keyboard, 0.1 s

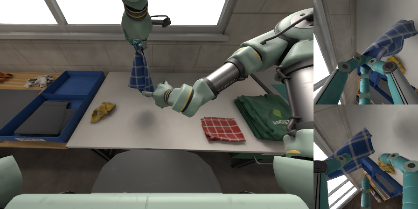R -14 347 373, -42 55 72, -54 49 -69, 65, tips 0 -41 147, 35 21 146, -35 20 147. L -73 159 466, -12 76 64, 55 59 -60, 0, tips 0 6 148, 7 -1 149, -8 -7 149. Base. Head 0 49. Camera 1429, 0 75 66, 100 0 0

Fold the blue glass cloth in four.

R> a2 f2 w3 k1 e2 j1 L> z34
